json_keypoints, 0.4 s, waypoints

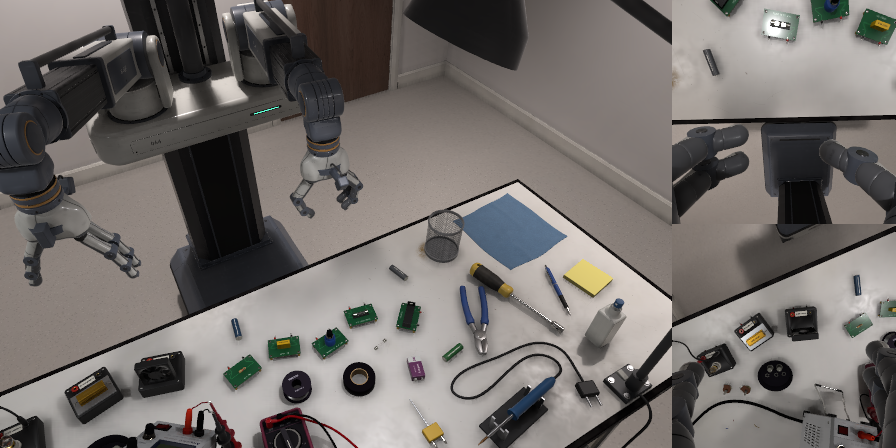R 599 -355 304, 0 0 -100, 33 95 0, 126, tips 0 -75 146, 12 74 147, -12 74 147. L 570 84 217, 0 0 -100, -8 -100 0, 53, tips 0 36 138, 12 -34 136, -12 -34 136. Camera 1232 -227 877, -64 32 -69, 47 88 -3
{"right": {"points": [599.7, -354.9, 424.4, 575.5, -423.7, 304.4, 623.1, -285.6, 304.5], "thumb": [0.0, -74.9, 145.6], "index": [11.5, 73.6, 146.7], "middle": [-11.5, 73.6, 146.7]}, "left": {"points": [570.4, 83.9, 336.8, 567.5, 47.8, 216.7, 573.2, 120.6, 216.9], "thumb": [0.0, 36.0, 137.6], "index": [11.5, -34.1, 135.5], "middle": [-11.5, -34.1, 135.5]}}

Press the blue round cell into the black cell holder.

{"right": {"points": [599.7, -354.8, 424.4, 575.5, -423.6, 304.4, 623.1, -285.4, 304.5]}, "left": {"points": [583.9, -7.7, 287.7, 580.1, -45.2, 167.6, 587.3, 30.5, 167.8], "thumb": [0.0, 37.4, 135.7], "index": [11.5, -35.8, 136.1], "middle": [-11.5, -35.8, 136.1]}}
